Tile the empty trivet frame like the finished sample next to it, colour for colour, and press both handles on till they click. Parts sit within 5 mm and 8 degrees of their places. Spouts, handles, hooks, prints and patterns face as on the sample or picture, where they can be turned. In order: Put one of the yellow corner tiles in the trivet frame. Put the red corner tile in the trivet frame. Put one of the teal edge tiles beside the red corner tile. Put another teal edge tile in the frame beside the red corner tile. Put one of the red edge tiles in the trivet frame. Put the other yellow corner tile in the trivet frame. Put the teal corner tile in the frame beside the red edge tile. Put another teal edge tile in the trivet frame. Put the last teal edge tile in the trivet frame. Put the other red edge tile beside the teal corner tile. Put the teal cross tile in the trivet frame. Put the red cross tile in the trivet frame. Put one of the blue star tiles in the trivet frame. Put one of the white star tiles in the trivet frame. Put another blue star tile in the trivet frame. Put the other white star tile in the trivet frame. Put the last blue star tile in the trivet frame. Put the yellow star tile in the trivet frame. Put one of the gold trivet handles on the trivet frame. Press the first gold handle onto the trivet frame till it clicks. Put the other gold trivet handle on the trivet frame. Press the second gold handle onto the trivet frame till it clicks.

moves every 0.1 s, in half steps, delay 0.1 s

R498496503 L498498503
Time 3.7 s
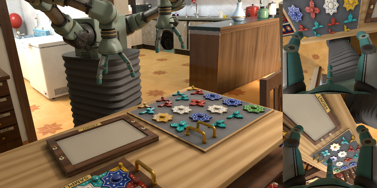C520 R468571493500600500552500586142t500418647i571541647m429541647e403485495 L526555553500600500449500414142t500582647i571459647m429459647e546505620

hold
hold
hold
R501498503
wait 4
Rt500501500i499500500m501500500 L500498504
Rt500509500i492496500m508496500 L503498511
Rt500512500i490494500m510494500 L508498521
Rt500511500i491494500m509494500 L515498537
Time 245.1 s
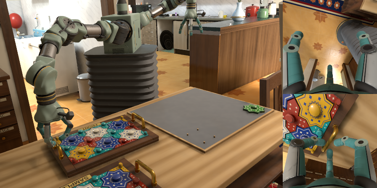C520 R421612437500600500418500443027t500478633i519510633m482510633e422526502 L578555680500600500485500401142t500582647i571459647m429459647e549509744

R494502498
R496506501
R498512501
R499514502t500505500i496498500m504498500
R499514502i495497500m505498500
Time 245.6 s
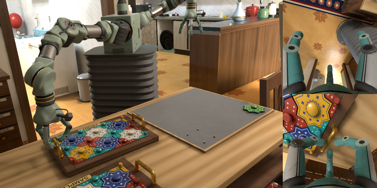C520 R421614436500600500418500443027t500478633i519511633m481511633e423527501 L577555680500600500485500401142t500582647i571459647m429459647e549509744

R499512502t500505500m505498500
Rt500499500i495497500m505497500
Ri495497500m504497500
Ri495497500m505497500
Ri495497500m505497500
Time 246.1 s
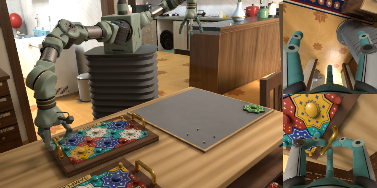C520 R421616436500600500418500443015t500481633i512507633m488507633e423529501 L578555680500600500485500401142t500582647i571459647m429459647e549509743

Ri499499500m505497500
Ri500500499m505497499
Rt500501500i498499499m503498499
Rt500504498i495497497m503498497
Rt500506497i493495495m505496495
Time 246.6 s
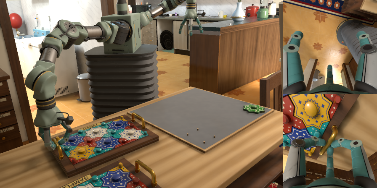C520 R421616436500600500418500443010t500480633i509506633m493505634e423529501 L577555680500600500485500401142t500582647i571459647m429459647e549509743

Ri494495495m505495494
Rt500506497i494495496m506495495
Rt500506497i495496497m505495496
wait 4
R499494502
R499492502
hold
hold
hold
R499494504t500503498i498497498m503497497
Rt500500499i499500500m501500500
R499496504t500498500i501501500m499501500
Rt500497500i503501500m497501500
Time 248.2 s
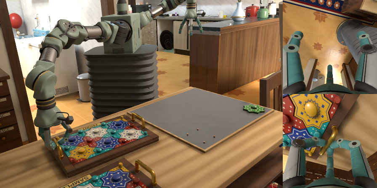C520 R421616436500600500418500443009t500480633i507506633m493506633e423528501 L577555680500600500485500401142t500582647i571459647m429459647e549509744

Rt500496499i504501499m496501499
Rt500493499i511505499m489505499
Rt500497500i513506499m486506499
Rt500501500i509504500m490504500
Rt500503500i503502500m496502500
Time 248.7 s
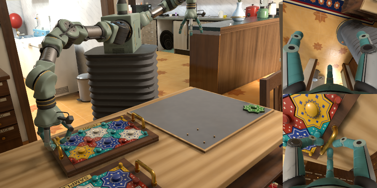C520 R421616436500600500418500443030t500474632i518511632m482511632e423528501 L577555680500600500485500401142t500582647i571459647m429459647e549509744

Rt500503500i500500501
Rm501500500
hold
R499490502
R499476502
R499454504t500491500i508504500m492504500
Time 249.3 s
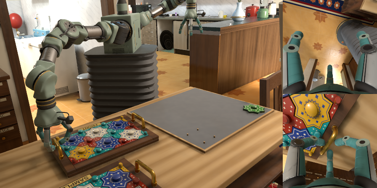C520 R421615436500600500418500443029t500478632i520511633m480512632e423528501 L577555680500600500485500401142t500582647i571459647m429459647e549509744

R500428506t500488505i515508509m485508509
R503404518t500481513i519511513m481511513
R507384531t500473513i523513512m478513512e475414536
R515380555t500474508i523514506m477514506
R522386580t500473502i524514502m476514502
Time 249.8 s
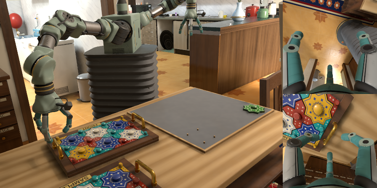C520 R422599439500600500418500443083t500451646i543525646m457525646e419513507 L577555680500600500485500401142t500582647i571459647m429459647e549509744

R528402596t500472500i524514500m476514500
R532422605t500482500
R530444596t500489499
R524462580
R517476557
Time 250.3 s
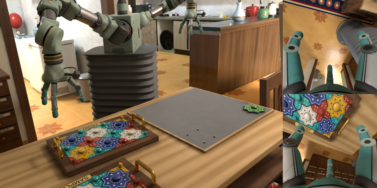C520 R427582457500600499418499443142t500419647i571541647m429541646e412494522 L577555680500600500485500401142t500582647i571459647m429459647e549509743

hold
hold
hold
hold
hold
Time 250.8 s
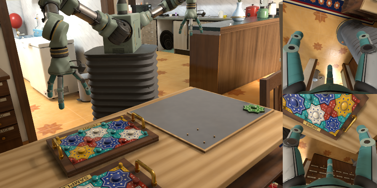C520 R429581463500600500418500443142t500418646i571541647m429541646e411492524 L577555680500600500485500401142t500582647i571459647m429459647e549509743

hold
hold
hold
hold
hold
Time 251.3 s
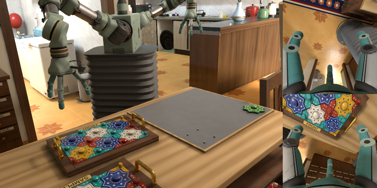C520 R429581463500600500418500443142t500418646i571541647m429541646e411492524 L577555680500600500485500401142t500582647i571459647m429459647e549509743

hold
hold
hold
hold
hold
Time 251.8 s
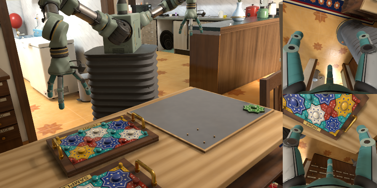C520 R429581463500600500418500443142t500418646i571541647m429541646e411492524 L577555680500600500485500401142t500582647i571459647m429459647e549509743

done
